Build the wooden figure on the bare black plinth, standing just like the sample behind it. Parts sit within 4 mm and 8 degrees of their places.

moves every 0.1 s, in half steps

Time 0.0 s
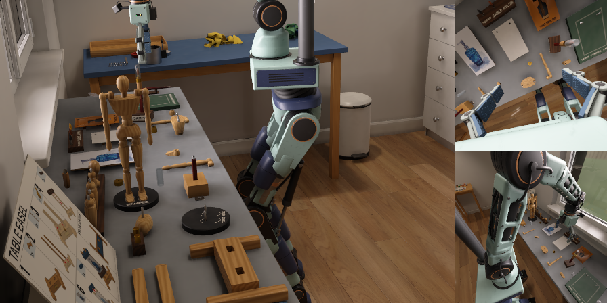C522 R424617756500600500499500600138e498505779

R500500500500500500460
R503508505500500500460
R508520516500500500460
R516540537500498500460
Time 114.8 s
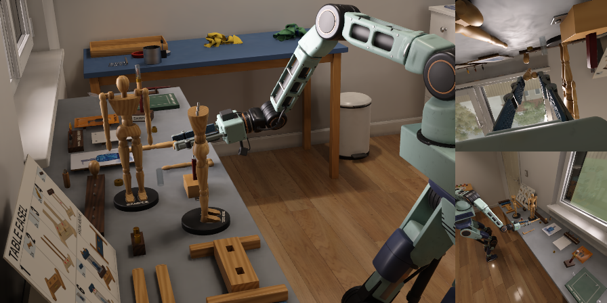C522 R459656657404517479522506403036e567573640

B503514499
B502512500
B502509500
B501505500
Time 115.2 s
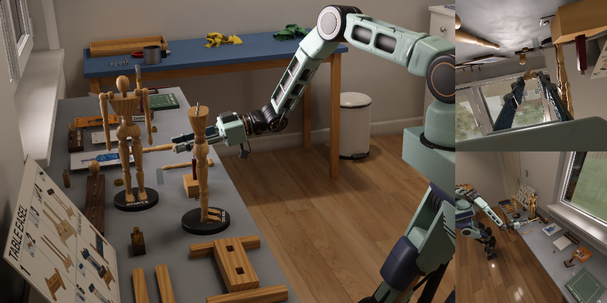C522 R460656652404517479522506403036e567573635

B501503500
hold
hold
hold
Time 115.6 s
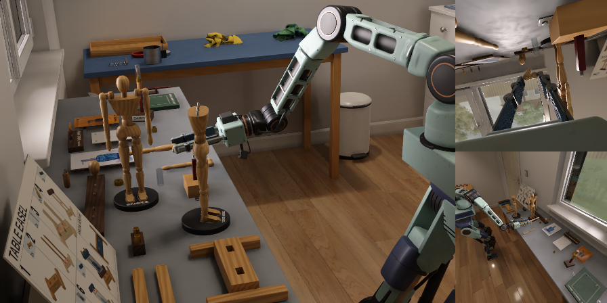C522 R459656652404517479522506403036e567573634

hold
hold
R502484499501500497500
R506466499499500491500
R512438500501500478500
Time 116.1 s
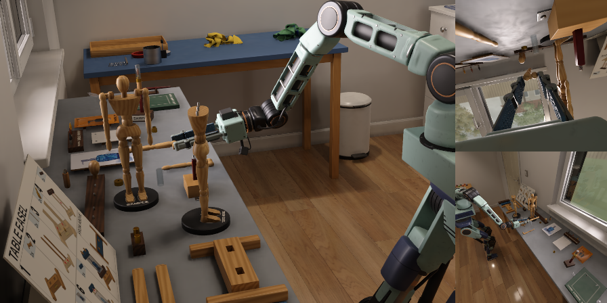C522 R460653651404520479522505403036e568568633

R514420501502500468500
R516416500501500460500
R516426500500500453500
R518436499502502452500
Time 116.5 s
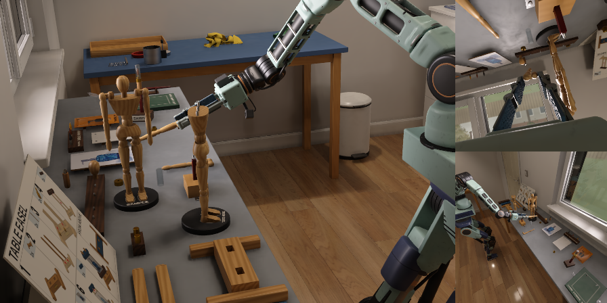C522 R464636652414546480523499403036e569543621

R517442494503504454500
R517448485504504456500
R517450478503504454500
R517450471504504453500
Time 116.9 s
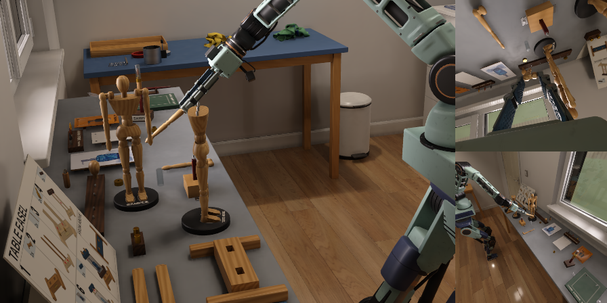C522 R467625650431570483519495402036e566530604

R519450463505506450500
R523450449506508448500
R523446437506508448500
R524446424507506446500
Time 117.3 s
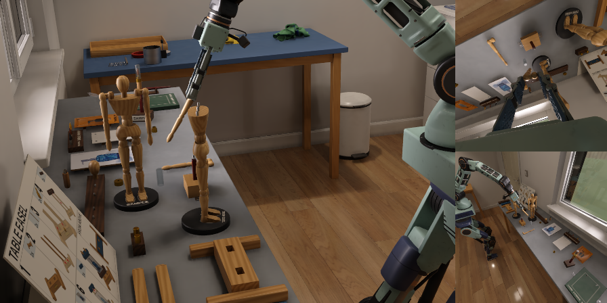C522 R473612639464593490510493401036e560526587

R524446413508506448500
R521452403509508450500
R519456393509508453500
R513466387507506461500
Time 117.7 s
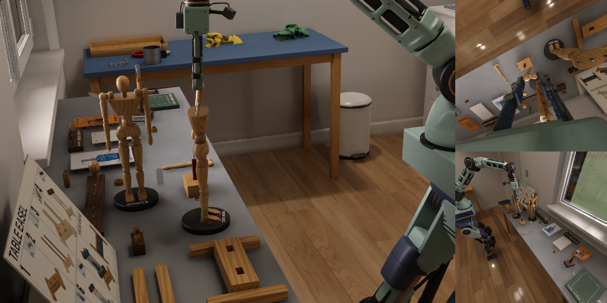C522 R477601622495600497502497400036e553529574

R506474386505504466500
R498490401
R492506421499500491500
R495510449
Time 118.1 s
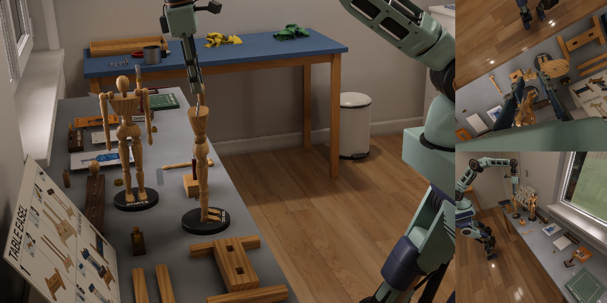C522 R477597598515599501499501400036e549533565

R493510474
R496508489
hold
hold
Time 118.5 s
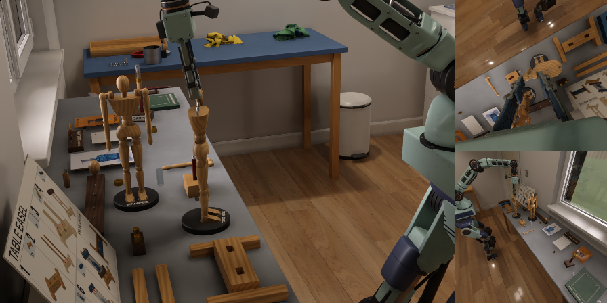C522 R476599594515599500499500400036e548533563

hold
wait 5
R499502498
R498506497
R498506497501498502500
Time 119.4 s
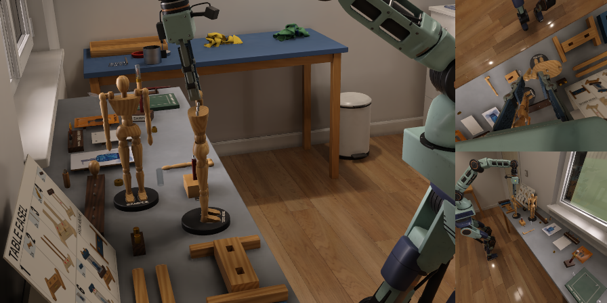C522 R476599594515599500499500400036e548533563

R499506498
R500506500
R500510500
R499512498
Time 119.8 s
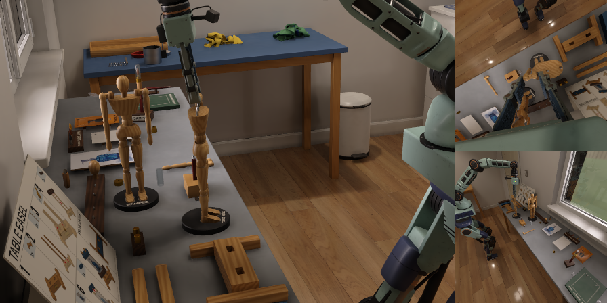C522 R476601594514599501500501400036e548533562

R499512498
R500510500
R500508500
hold
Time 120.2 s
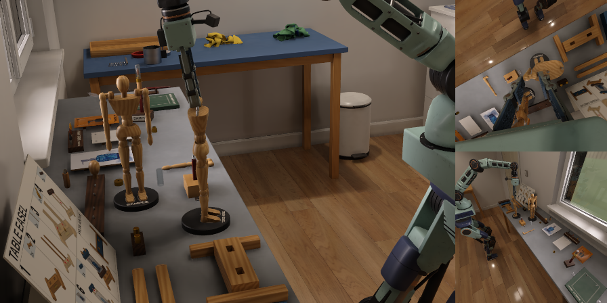C522 R476603594514599501500501400036e548533562

hold
hold
R500500500500500500511
hold
hold
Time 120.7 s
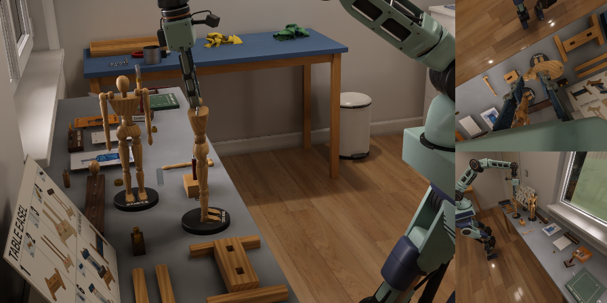C522 R476603594514599501500501400043e548533562

hold
hold
hold
hold
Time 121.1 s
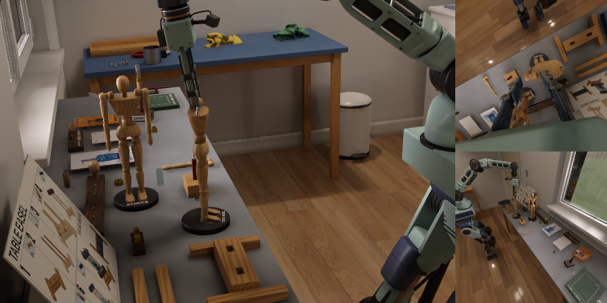C522 R476603594514599501500501400048e548533562

hold
R500490500
R500478500
R498458504499500505500
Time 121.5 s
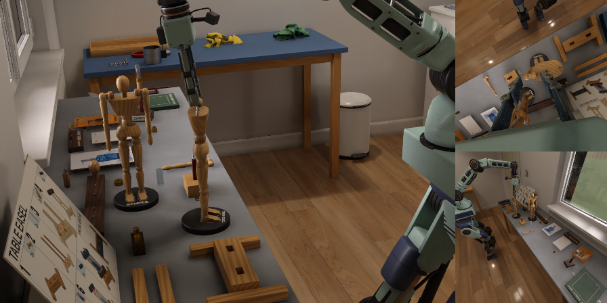C522 R476601593514599501500501400048e548533562

R497446511499498510500
R498454532496496516500
R498472555494496525500
R502498581492496533500
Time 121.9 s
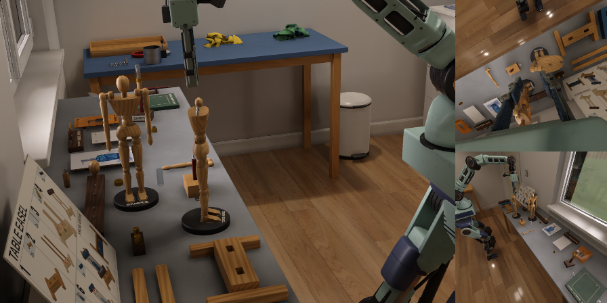C522 R475592600502600498503498400048e554526566

R506518595492494537500
R504536600493494539500
R506548602493494539506
R507556596495494538500
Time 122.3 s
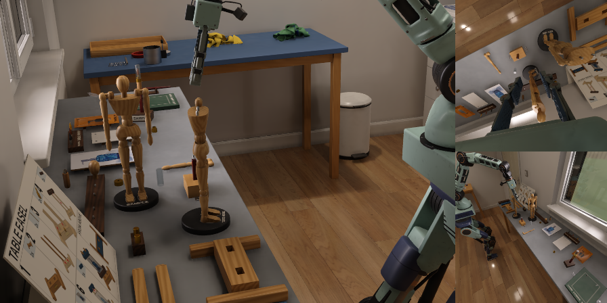C522 R477599621474596491508493401049e564519575

R508562594497494537500
R508564586496494535500
R507566582496496535500
R508570579497496537500
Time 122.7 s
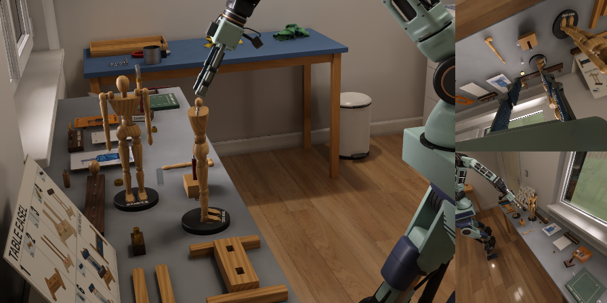C522 R478613640450585486515493401054e568520589

R508570572498496536500
R511576568497496534500
R509576565496496535500
R509580562497498537500e510570597
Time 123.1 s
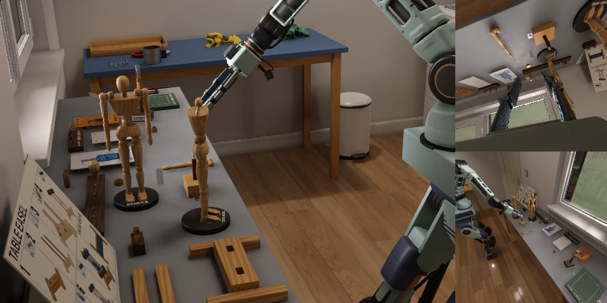C522 R481629656430569483519495402054e571529609

R512582558498498539500e511586599
R513590556497496542500
R513594553498498543500
R516600546498498543500
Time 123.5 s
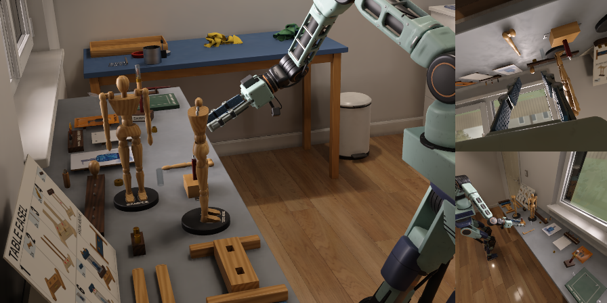C522 R483648668413545480522500403054e574552631

R517598536499498540500
R517590527500500535500
R516578518499502529500
R512552509499502517500
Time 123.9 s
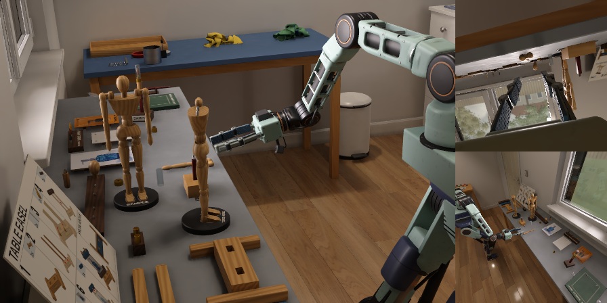C522 R487667674404521479523505403054e580582643

R509534504500500507500
hold
R500504500
hold
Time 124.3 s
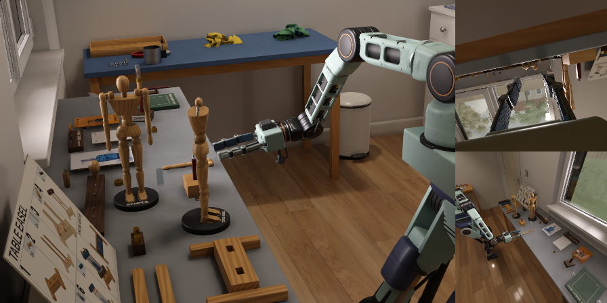C522 R488671675404517479523506403054e581589644

hold
R484520496
R468538494
R473534493
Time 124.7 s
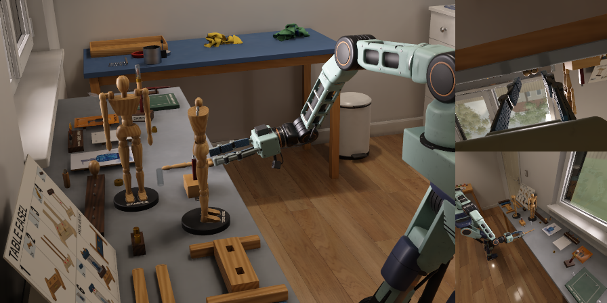C522 R485676674404517478523505403054e580594643

R486518497
R495508499
R497506499500502500500
hold
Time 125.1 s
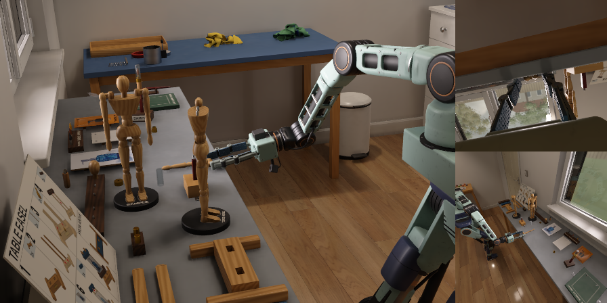C522 R482678674404517479522506403054e579597642

R500500500
hold
R500500500500500500474
hold
hold
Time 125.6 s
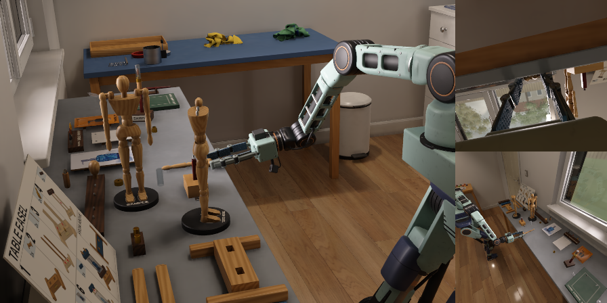C522 R482678674404517479522506403041e579597642

hold
hold
hold
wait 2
R500490500
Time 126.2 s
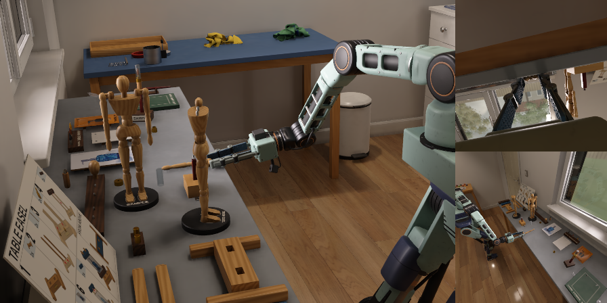C522 R482678674404517479522506403036e579597642

R500478500
R500456500
R502440499503498501500
R506430499519496496500
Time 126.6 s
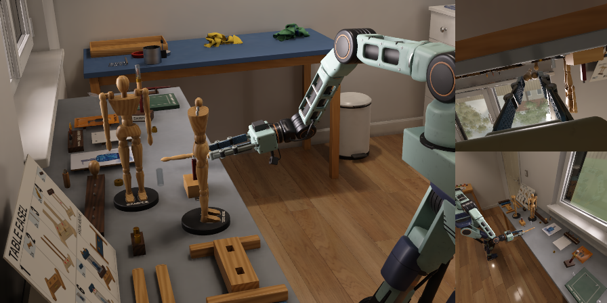C522 R483670674404517480522507403036e579588643

R513428494535492493500e493394485
R522430487549488489500
R531438481558484488500
R537446476562480486500
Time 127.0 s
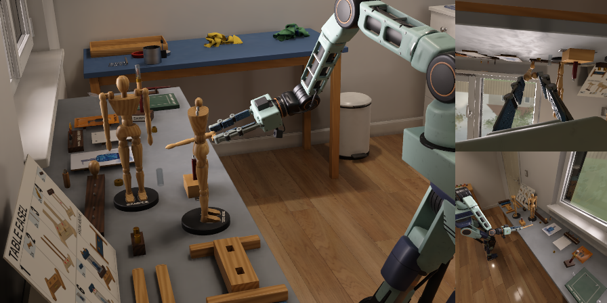C522 R486656672406529481529533410036e579562638

R541452471561476484500
R542456465561472484500
R542460461561470484500
R541462456560466483500
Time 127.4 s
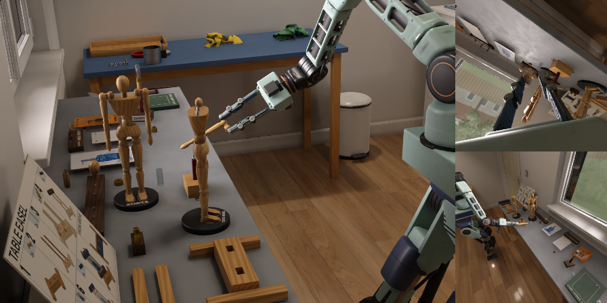C522 R496646665414548483548564440036e580540626

R541464452557464482500
R539466448555460483500
R537466445552458482500
R535466442550456482500
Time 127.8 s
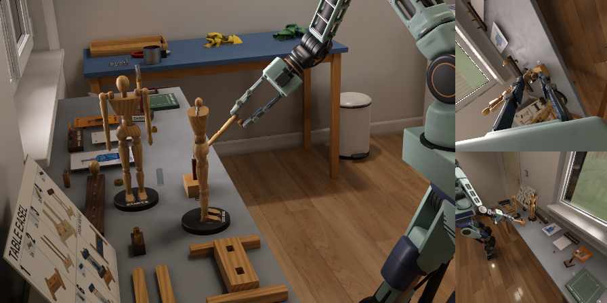C522 R506636653427567486568573493036e582523611

R534468437549454480500
R531468435547454481500
R529468431544452480500
R525468429539450479500
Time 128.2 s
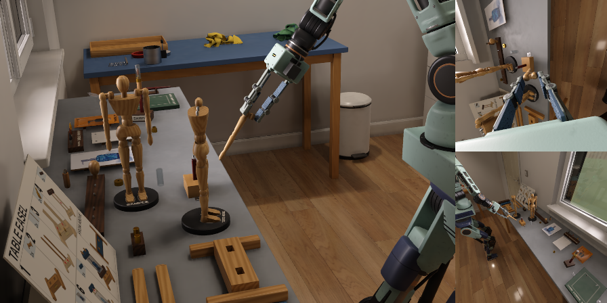C522 R513629639442581490571556542036e588511593

R520468425536448478500
R515468421534448479500
R511468418531448479500
R507466414529448478500
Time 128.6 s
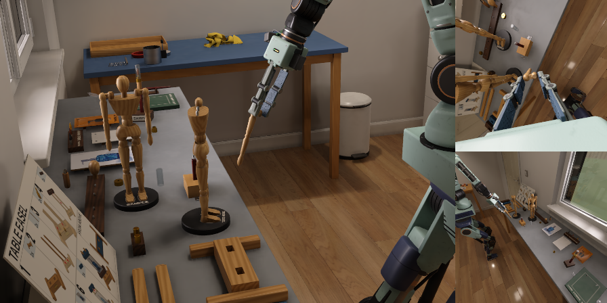C522 R517622621459591494554530579036e595504578

R501466413524450478500
R492466409521450480500
R483464405518450480500
R472462403516454481500
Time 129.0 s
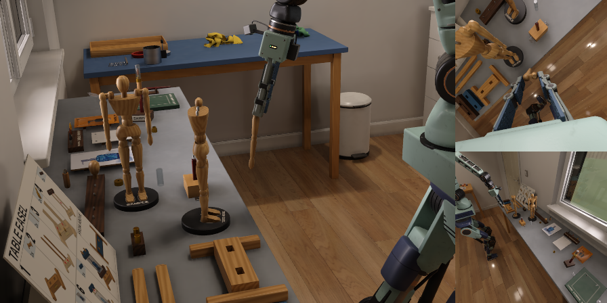C522 R515614602475597497523509597036e600501569

R462462402513460483500
R447462408506472487500
R432462415503484493500
R419466428
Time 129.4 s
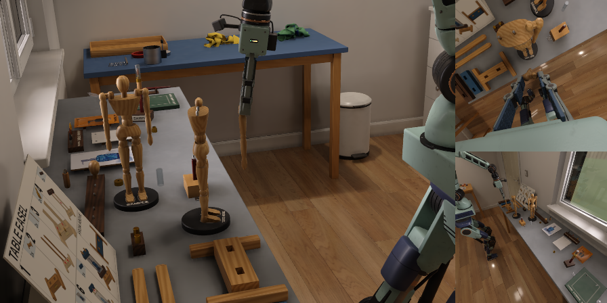C522 R504605582486599500502500600036e594503565

R411466437
R415474460498500501500
R424480476
R446488488
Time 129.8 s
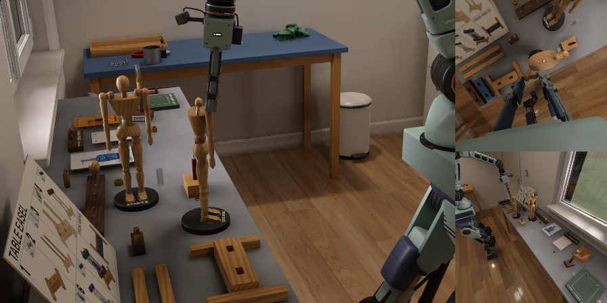C522 R485599572486599500501500600036e580508564

R468492494
R485496498
hold
hold
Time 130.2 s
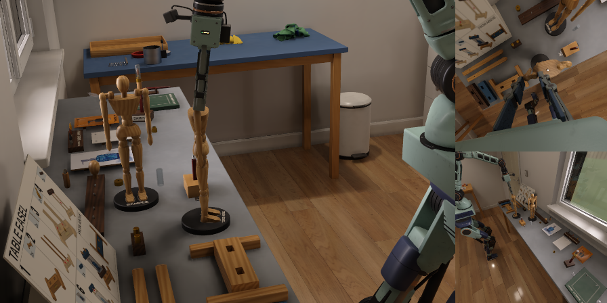C522 R481598571485599500501501600036e577510564

hold
hold
R501502502
R500504504
R499506505499498498500
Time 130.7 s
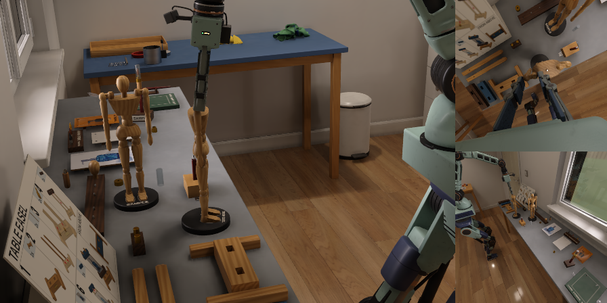C522 R481599572485599499501501600036e577509564

R500506504
R499508503
R500510500
R500512500
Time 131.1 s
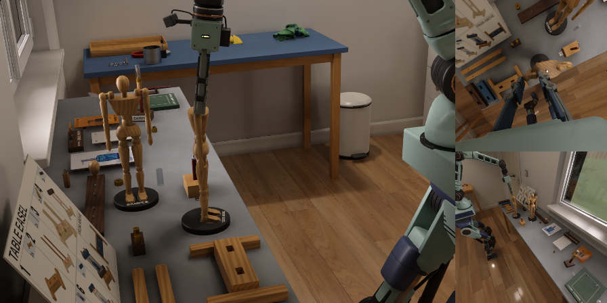C522 R481601572486599499500501600036e576510564

R500510500
R500510500
R500510500
R500508500
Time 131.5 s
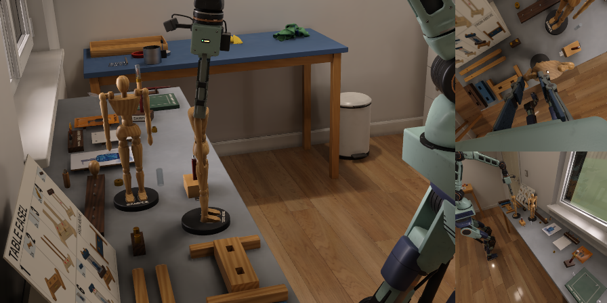C522 R481603572486599499500501600036e575510564

hold
hold
hold
R500500500500500500511
hold
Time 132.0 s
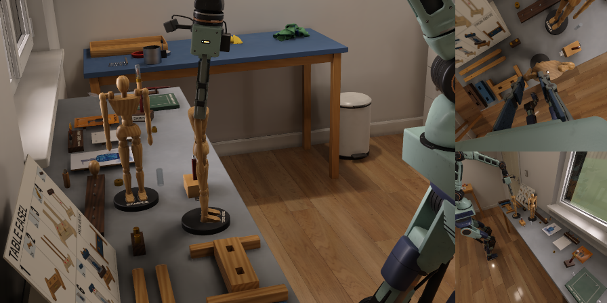C522 R481603572486599499500501600036e575510564

hold
hold
hold
hold
R503482501
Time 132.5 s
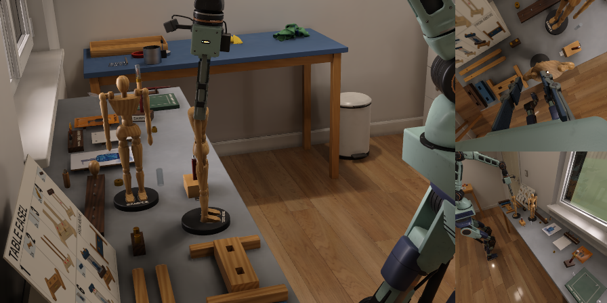C522 R481603572486599499500501600047e575510564

R503462501
R503446501
R503444501
R500448500
